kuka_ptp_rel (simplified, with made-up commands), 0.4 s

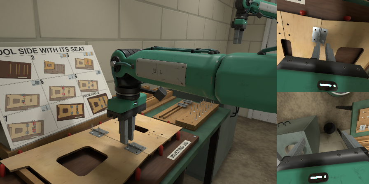R joints 142 64 -119 115 -63 98 -132, 458 -343 320, 0 0 -100, 0 100 0, 110. L joints 63 78 -65 92 84 -88 12, 533 578 60, 0 0 -100, 0 100 0, 16. Torso joints 579. Base. Camera 218 972 338, 56 -78 -27, -81 -59 4

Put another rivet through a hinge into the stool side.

R: PTP_REL {A1 0.00, A2 -0.07, A3 0.01, A4 -0.06, A5 0.04, A6 0.01, A7 0.00}
L: PTP_REL {A1 4.07, A2 -0.54, A3 -2.48, A4 8.72, A5 0.80, A6 -2.33, A7 9.39}
L: GRIP(20.1)
